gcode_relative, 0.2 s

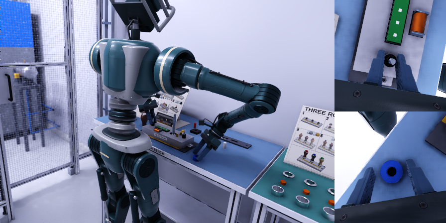R 211 -257 26, -43 35 -83, 63 77 0, 52. L 284 106 65, 1 -48 -88, -100 -2 0, 19. Base. Camera -655 -759 540, 74 60 -30, 65 -76 8

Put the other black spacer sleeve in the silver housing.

T1 G91 G1 X0.2 Y0.0 Z-1.1
T2 G91 G1 X0.0 Y0.0 Z0.0 A0.0 B0.0 C0.0 S0.4
